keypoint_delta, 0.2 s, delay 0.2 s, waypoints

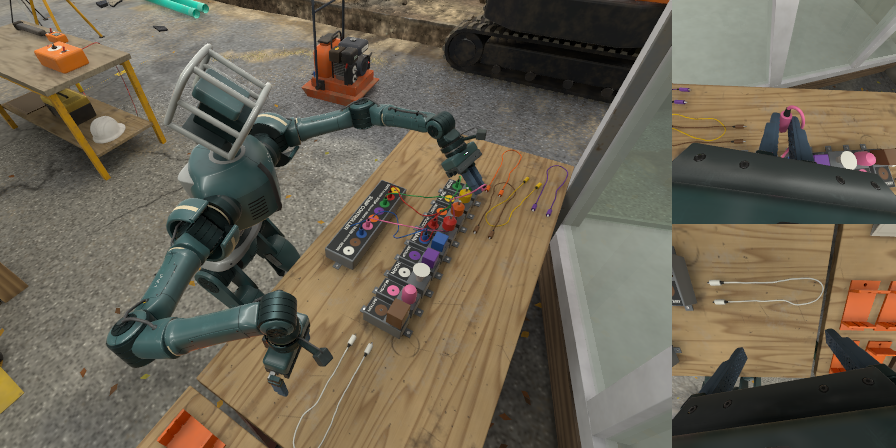R -121 752 296, 0 100 0, -31 0 -95, 110. L 375 708 766, 53 67 -52, -71 1 -71, 14. Base. Camera 988, -3 74 67, 100 4 0

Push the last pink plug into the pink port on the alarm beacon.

R500500500 L500501508510501511490501492 B500500500
